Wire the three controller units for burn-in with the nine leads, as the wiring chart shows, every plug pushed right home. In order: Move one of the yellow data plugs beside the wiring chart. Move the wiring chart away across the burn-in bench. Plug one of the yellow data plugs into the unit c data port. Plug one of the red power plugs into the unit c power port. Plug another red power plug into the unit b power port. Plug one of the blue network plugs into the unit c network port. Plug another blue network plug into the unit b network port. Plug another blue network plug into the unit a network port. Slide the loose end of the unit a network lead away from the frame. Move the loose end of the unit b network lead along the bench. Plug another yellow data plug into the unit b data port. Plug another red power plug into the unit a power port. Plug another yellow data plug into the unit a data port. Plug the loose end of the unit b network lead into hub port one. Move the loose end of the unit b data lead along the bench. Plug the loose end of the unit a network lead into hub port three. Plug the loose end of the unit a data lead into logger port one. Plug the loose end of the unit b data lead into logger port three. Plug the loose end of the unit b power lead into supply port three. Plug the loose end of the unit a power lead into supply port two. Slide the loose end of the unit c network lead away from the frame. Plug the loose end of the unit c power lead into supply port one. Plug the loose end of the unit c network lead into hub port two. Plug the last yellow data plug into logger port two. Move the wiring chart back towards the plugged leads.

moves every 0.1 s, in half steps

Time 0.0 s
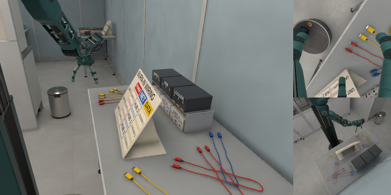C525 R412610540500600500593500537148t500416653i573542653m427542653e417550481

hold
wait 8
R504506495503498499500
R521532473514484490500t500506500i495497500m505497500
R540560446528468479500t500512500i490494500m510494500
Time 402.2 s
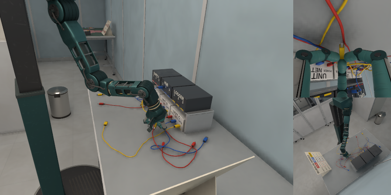C525 R515641468508583555434464565005t500486637i512507637m496503633e442590477

R438510486500492496500m504498497
R440514485500492496500
R443516484500494496500
R443516484500494496500t500509494i488492491m502499499
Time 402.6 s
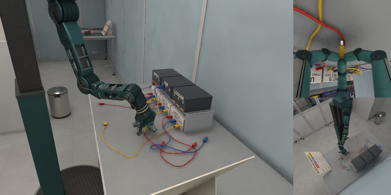C525 R503644464508583555429466562005t500486637i511507637m496502632e431594479

R451518490499494497500
R467520499499496497500
R479528502
R489528503m506496495
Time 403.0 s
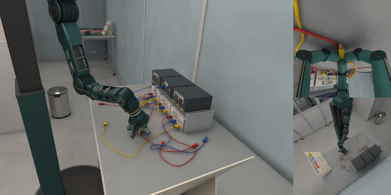C525 R496648464508583554427468561005t500486637i511507638m495503634e425596481

R500518504
R501510503
hold
hold
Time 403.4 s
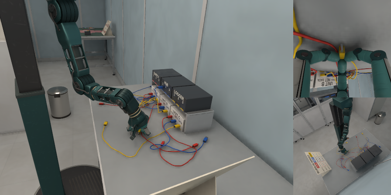C525 R496649464509584554427468561005t500486637i512507638m495503634e425596482

R502492501
R499478502
R492472503
R480476503502502501500
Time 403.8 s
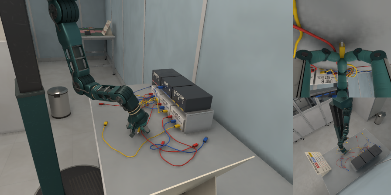C525 R495645465508584554428468561003t500486637i511507638m498501632e424597482

R467486503501504503500
R458494503500506504500
R456502502502506505500
R461506502
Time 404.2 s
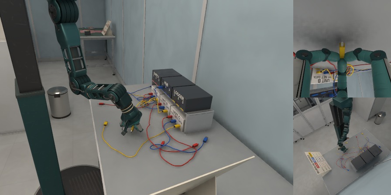C525 R487644465508583555431465563003t500486637i511507638m498501632e419598485

R476514503501502503500
R490522502
R499526502
R500522500
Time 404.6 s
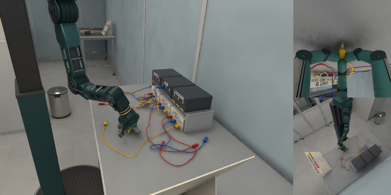C525 R485648466508583555432465564004t500486637i511507638m496502633e417598486

R499516497
hold
Rt500509495i487493491m506497495
hold
Rt500507496i490494493m504497496
R499504497500500500500t500502499i496498498m502499499
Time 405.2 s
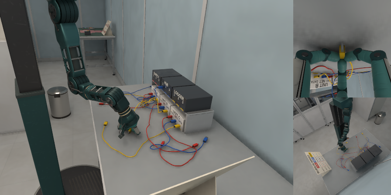C525 R485649466508583555432465564004t500486637i511507638m496502633e416598487

R500502496t500499500i501500500m499500500
R500500496t500498500m499501500
Rt500498500i502501500m498501500
Rt500497500i503501500m497502500
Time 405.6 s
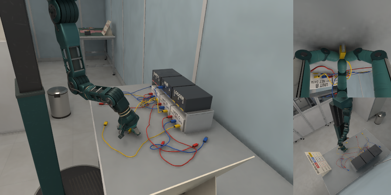C525 R485649465508583555432465564007t500484637i512507638m495503633e416598486

R502498501t500495500i505503500m493504501
Rt500490500i509505499m486508502
Ri508505499m486508503
Rt500495499m489506502
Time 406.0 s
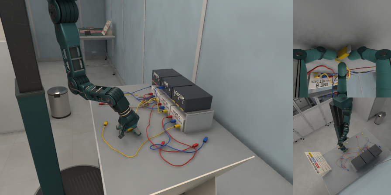C525 R485649465508583555432465564027t500476637i520511637m484509635e417598486

hold
hold
hold
R494498503m499501500
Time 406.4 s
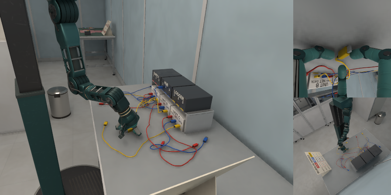C525 R485649465508583555432465564034t500474636i522513637m479512636e417598486

R487496503
R486490502
R488482498
R491476495
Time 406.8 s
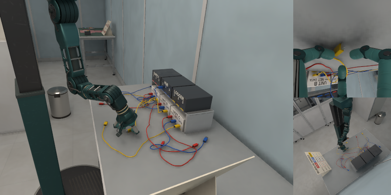C525 R482646465508583554432465564035t500474636i522513637m478513636e415599487

R494470490
R499466484
R500466482
R500478487
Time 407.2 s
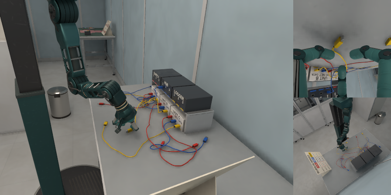C525 R482639462508583554432465564035t500474636i522513637m478513636e416598486

hold
R500500500
hold
R502492501t500503500i497498499m502499500
R506452497499500497500t500501500i498499499m501499500
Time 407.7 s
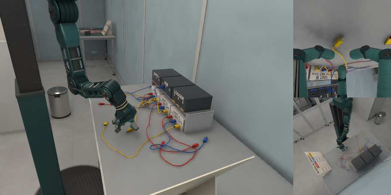C525 R482639462508583555432465564034t500475636i522513637m478513636e417598485

R511406492498502495500t500504498i493496496m506497497
R514380491498502495500t500503500i498499500m503498500
R513378493498502495500t500503499i495497498m505497498
R512378495498500495500t500500502i501500502m500500502
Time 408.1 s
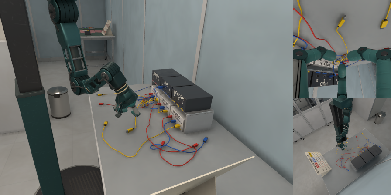C525 R484617461513584553431469566025t500479635i518510635m482510635e423596480

R511386497498500495500t500501500i498499500m502499500
R507426499t500505498i493496497m507496497
R503472499t500500501i501501501m499501501
Rt500499501
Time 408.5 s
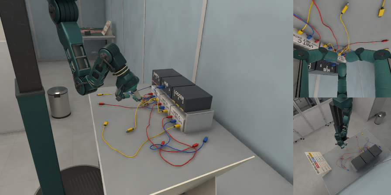C525 R486601460515584552431472566016t500482635i513508634m486508634e430593473

R500502500500500500500
R500500500
hold
hold
hold
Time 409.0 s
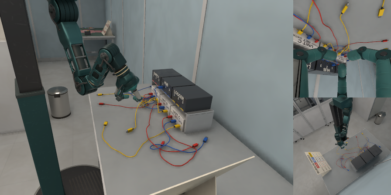C525 R486601460515584552430472566025t500479636i518510636m482511637e430593473

R500504500
R500516500e500516500
R499532502e500532500
R499546502e497544501
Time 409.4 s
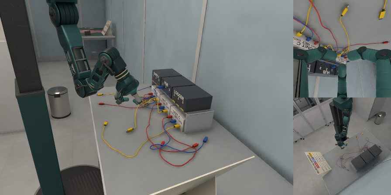C525 R486606460515584552431472566025t500479636i518510636m482511637e430596474

R500554500e493546505
R500550500e496544503
R500544500e499544502
R500540500e501542498
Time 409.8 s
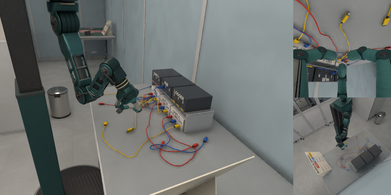C525 R486616460515584552431472566025t500479636i518510636m482511637e429606474

R500540500e501542498
R500540500e501542498
R500540500e501542498
R500534500e505540496
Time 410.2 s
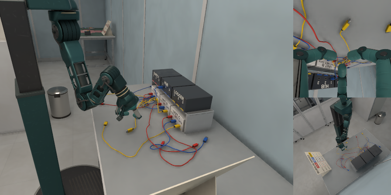C525 R486624460515584552431472566025t500479636i518510636m482511637e429615474

R500520500e505528494
hold
hold
hold
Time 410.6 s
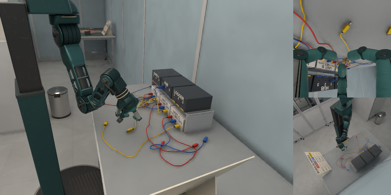C525 R486626460515584552430472566025t500479636i518510636m482511637e430618473

hold
R503500508
R516492551505492496500
R531482601509484491500
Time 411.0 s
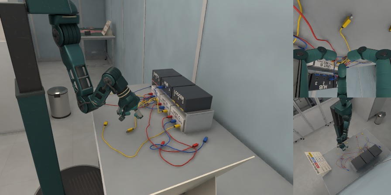C525 R488625467515583554428472563025t500479636i518510637m482511637e430618475

R532478629513480489500
R527476635516480490500
R516474634520482492500
R508472632521482495500
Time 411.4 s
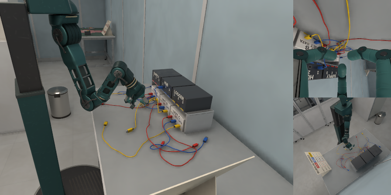C525 R492619495511575565418470549025t500479636i518510637m482511637e431620483

R499472632522482496500
R492470633523484499500
R486470632526486502500
R480468631529488506500
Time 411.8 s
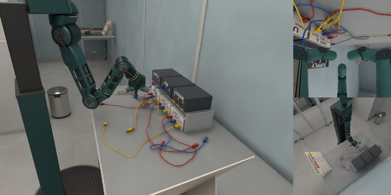C525 R490613523503564577414463534025t500479636i518510637m482511637e431620490

R472466629531490509500
R466464627531492514500
R464464626531494518500
R462462627533496524500
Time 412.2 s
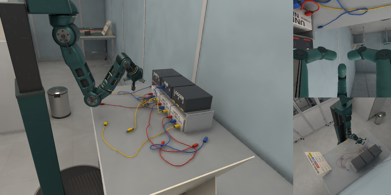C525 R482605550493546588417448520025t500479636i518510637m482511637e431621497

R462460627535498532500
R464460623534502538500
R470462619533508546500
R478468612529514553500
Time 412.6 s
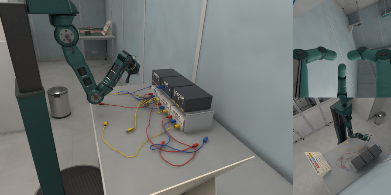C525 R475597575486521597436423508025t500479636i518510637m482511637e431620504

R489474605524518558500
R500482597520520557500
R511490587515522557500
R520500580513524558500
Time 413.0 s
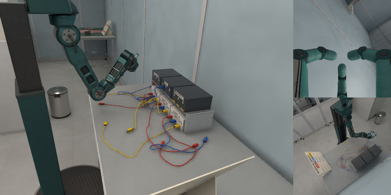C525 R475593595495504600473404503025t500479636i518510637m482511637e432619511

R528508573508528558500
R533516567504530558500
R539524560500532556500
R541530555497532555500
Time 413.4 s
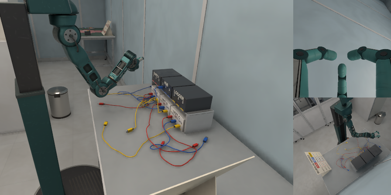C525 R483597609515504599515401502025t500479636i518510637m482511637e435616518

R542536549496534552500
R543542543494536551500
R542548535491538552500
R543550529491538552500
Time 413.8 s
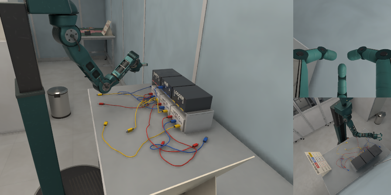C525 R492606617536519591550413498025t500479636i518510637m482511637e438613524

R542554524490538549500
R541558517489540548500
R539558511488542545500
R536560505486542545500
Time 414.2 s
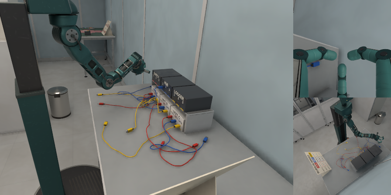C525 R501619620551540576574434485025t500479636i518510637m482511637e441609530

R533560497486542545500
R530560493484544544500
R527560487485544542500
R523558482483546541500
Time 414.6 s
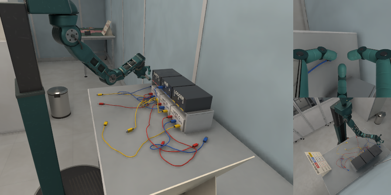C525 R507633618555564553583457466025t500479636i518510637m482511637e445604535

R519558476483546541500
R515550476483544536500
R509532482490528524500
hold
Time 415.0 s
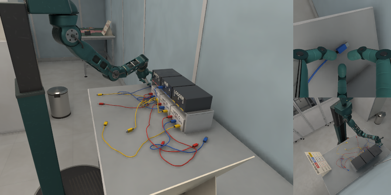C525 R510642613550580533581470449025t500479636i518510637m482511637e449599539

R499502497
hold
hold
hold
R510516507498506499500
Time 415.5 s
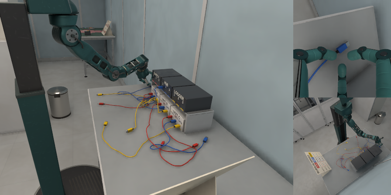C525 R510642613550580533581470449025t500479636i518510637m482511637e449599538

R518532514498512499500
R520534517500512500500
R519526515500508500500
R517518511
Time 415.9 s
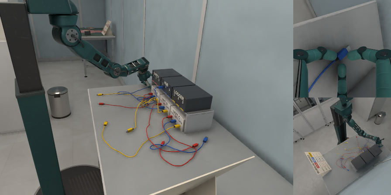C525 R514648616553580529577470443025t500479636i518510637m482511637e451594542

R512512508
R507506504
hold
hold
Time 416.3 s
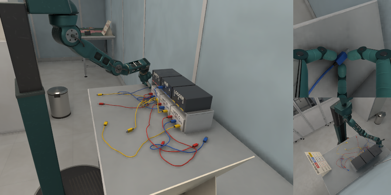C525 R515650617553580528576470443025t500479636i518510637m482511636e453592543

Rt500503500i498499500m502499500
Rt500505500i496497500m504498500
Rt500505500
Rt500504500i496497500m504497500
Rt500504500i496497500m504497500
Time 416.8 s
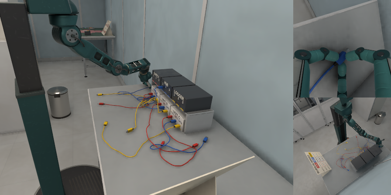C525 R516650617553580528576470443017t500484637i514508637m485509637e453592543

Rt500499500i496497500m500500499
Ri495497500m500500499
Ri495497500
Ri495497500
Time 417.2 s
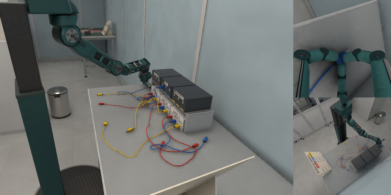C525 R516650617553580528576470443014t500483637i509505637m485509637e453592543

Rt500501499i499499499m501499499
Rt500504498i496498496m505497497
hold
Rt500504498i496498497
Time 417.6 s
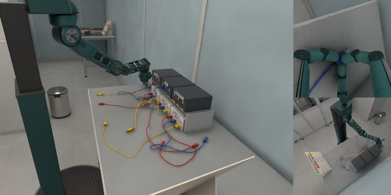C525 R516650617553580529576470443011t500484636i506504634m485509636e453592543

R500502500m506497497
Rt500505498i498499499
Rt500505497i497499498m507496495
Rt500506497m508495495
R500498500t500506496i497498498m509495494
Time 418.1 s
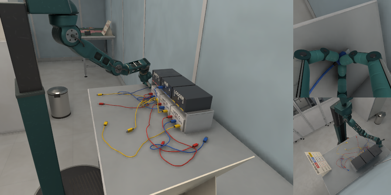C525 R516650617553580529576470443008t500484636i503502632m485509636e453592543

R490482497t500507496
R477464493i497498498m510494493
R455464479500504500500t500508495
R436476467500508500500m511493492
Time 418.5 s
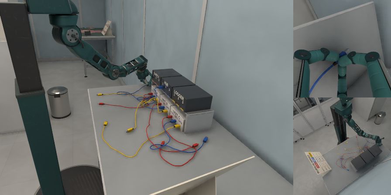C525 R509644614553580528576470442006t500484637i501500630m485509637e449598540

R424486461500510500500t500509494i498499499m512493491
R421490461500508500500m513492490
R424494456500508500500t500510493i498499499
R428496452500510500500m514491489
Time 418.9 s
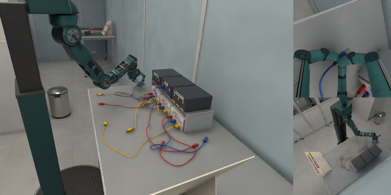C525 R493642605555580525572470437006t500484637i500500630m485509636e436610532

R435498442498512499500t500511492i498499499m515491489
R440502438498510499500i498499499m515490488
R442504434500510500500
R446502438500510500500
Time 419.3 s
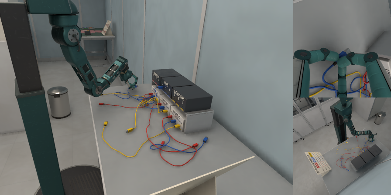C525 R480642592557580521567470432007t500484637i499499629m485509637e425618521

R467502460t500512491i500500501m515490487
R489502486
Rt500510492i502502503m513491489
Rt500509494i504503505m511492491
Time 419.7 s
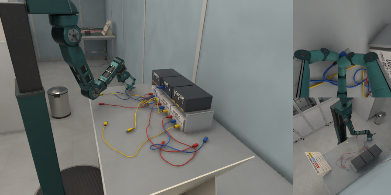C525 R478642588557580519566470431007t500484637i499499629m485509637e422620517

R500500500i505503505m511492491
R498498499i504503505m511491491
R498492499t500509493i502502503m511491491e500494500
R500482500i500501501m511491490e502482501
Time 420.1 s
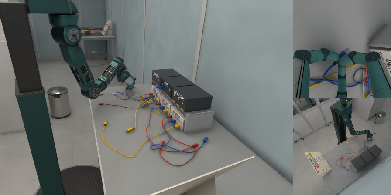C525 R478641588557580519566469431007t500484637i502501632m485509637e422620517

R502468501m511491491e500468500
R500458500m511491490e502458501
R500448500m511491490e503454504
R500444500i500501501m511491490e504454505
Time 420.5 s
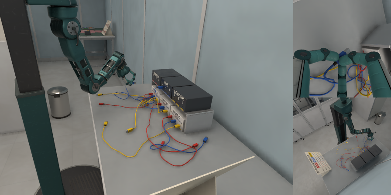C525 R478631588557580519566469431007t500484637i502501632m485509637e422612517

R500450500m511491490e503456504
R500460500m511491490e500458500
R500462500m511491490e500458500
R500458500m511491490e500458500
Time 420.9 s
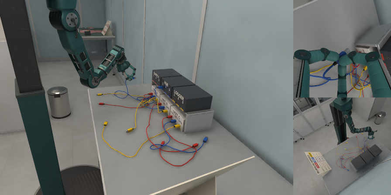C525 R478622588557580519566469431007t500484637i502501632m485509637e422603518

R500456500m511491490e500458500
R500456500m511491490e500458500
R500458500i500501502m511491490e500458500
R500460500i500501502m511491490e500458500
